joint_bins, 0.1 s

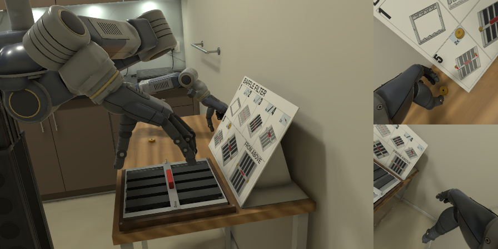R joints 7 113 76 104 -80 -111 -107, 329 -472 1137, 0 0 -100, 100 0 0, 96, tips 15 -12 123, 21 106 124, 4 106 125, -13 107 122, -28 104 102. L joints 40 58 -66 78 50 -66 5, 616 190 912, 0 0 -100, -93 36 0, 37, tips 15 -21 124, 23 -73 126, 6 -73 125, -10 -40 66, -21 -39 60. Torso joints 586. Base. Camera 317 -968 1370, 14 93 -34, 98 -17 -7

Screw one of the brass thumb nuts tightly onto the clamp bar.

128 128 128 128 128 128 128 255 128 128 128 128 128 128 128 128 128 128 128 128 128 128 128 128 127 128 127 127 129 127 101 128 128 128 128 128 128 128 128 128 128 128 128 128 128 128 128 128 128 128
